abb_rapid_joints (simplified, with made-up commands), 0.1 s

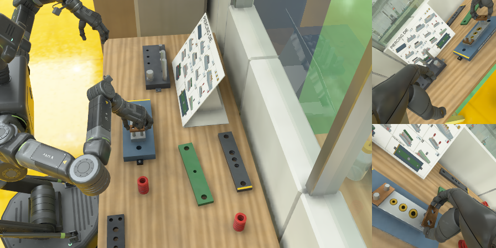R joints 107 45 -84 124 65 -94 85, 471 -147 100, 0 0 -100, 99 -14 0, 51, tips 15 13 124, 24 79 125, 6 79 125, -10 43 56, -22 42 51. L joints 136 78 -87 126 104 -84 27, 373 273 221, 0 0 -100, -90 43 0, 68, tips 15 -5 124, 23 -88 125, 6 -89 125, -10 -40 66, -21 -39 59. Torso joints 197. Base. Camera 384 -1108 1163, 19 65 -74, 97 -26 1
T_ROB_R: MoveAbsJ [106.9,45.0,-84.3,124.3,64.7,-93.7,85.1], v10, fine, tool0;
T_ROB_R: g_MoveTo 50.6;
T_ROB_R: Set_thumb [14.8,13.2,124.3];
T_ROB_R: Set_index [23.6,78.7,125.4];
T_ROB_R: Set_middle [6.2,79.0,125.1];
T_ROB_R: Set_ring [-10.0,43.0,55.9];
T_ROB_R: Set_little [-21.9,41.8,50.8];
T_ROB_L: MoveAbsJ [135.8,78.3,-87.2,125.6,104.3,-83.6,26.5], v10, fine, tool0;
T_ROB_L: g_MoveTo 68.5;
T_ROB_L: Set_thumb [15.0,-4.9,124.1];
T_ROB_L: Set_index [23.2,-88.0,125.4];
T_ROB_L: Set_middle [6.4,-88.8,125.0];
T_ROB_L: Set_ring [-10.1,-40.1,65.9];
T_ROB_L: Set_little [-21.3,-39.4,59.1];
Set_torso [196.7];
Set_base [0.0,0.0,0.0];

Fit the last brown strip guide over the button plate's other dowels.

T_ROB_R: MoveAbsJ [106.6,45.1,-84.5,124.4,64.3,-93.6,85.2], v20, fine, tool0;
T_ROB_R: g_MoveTo 36.1;
T_ROB_R: Set_thumb [16.2,34.6,121.2];
T_ROB_R: Set_index [22.8,67.3,124.3];
T_ROB_R: Set_middle [5.6,68.4,122.8];
T_ROB_R: Set_ring [-10.2,43.2,55.8];
T_ROB_R: Set_little [-21.2,41.0,51.5];
T_ROB_L: g_MoveTo 69.0;
T_ROB_L: Set_thumb [15.0,-4.8,124.2];
T_ROB_L: Set_index [23.1,-88.1,125.4];
T_ROB_L: Set_ring [-10.1,-40.0,65.9];
T_ROB_L: Set_little [-21.6,-39.5,58.2];
